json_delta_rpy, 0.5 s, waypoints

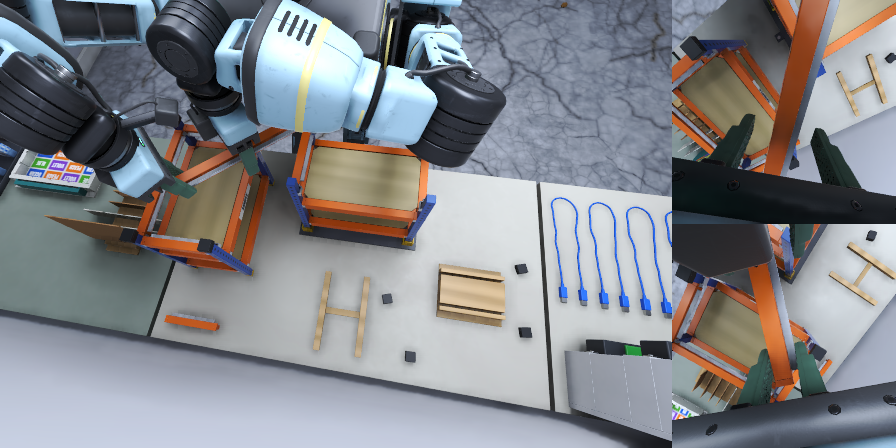R 452 -103 405, -13 13 -98, 68 73 0, 25. L 374 -31 390, 7 -6 -100, 69 73 0, 63. Base. Camera 627 206 834, -33 -11 -94, -19 98 -5

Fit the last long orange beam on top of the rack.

{"right": {"position": {"x": -0.2, "y": -1.0, "z": 0.5}, "rotation": {"roll": 0.1, "pitch": 0.2, "yaw": 0.0}, "grip": 0.00}, "left": {"position": {"x": 1.6, "y": -1.2, "z": 2.2}, "rotation": {"roll": -0.1, "pitch": 0.2, "yaw": 0.7}, "grip": 0.00}, "base": {"forward": 0.4, "left": -0.5, "turn_left": 0.0}}
